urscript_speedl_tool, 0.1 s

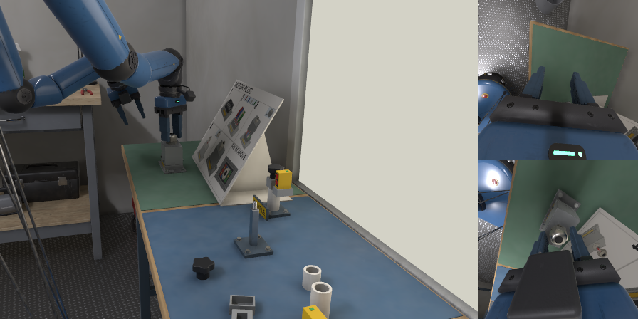R -200 306 1247, 1 100 0, 52 0 86, 45. L -354 285 1410, 23 90 37, 91 -34 26, 52. Base. Camera 410, 1 29 96, 100 -3 0

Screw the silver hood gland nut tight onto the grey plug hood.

speedl(in_tool([0.000, 0.000, 0.000, 0.00, 0.00, 0.00]), a=5) # right
rq_move(172) # right
speedl(in_tool([0.000, 0.000, 0.000, 0.00, 0.00, 0.00]), a=5) # left
rq_move(115) # left
set_base([0.000, 0.000, 0.00])
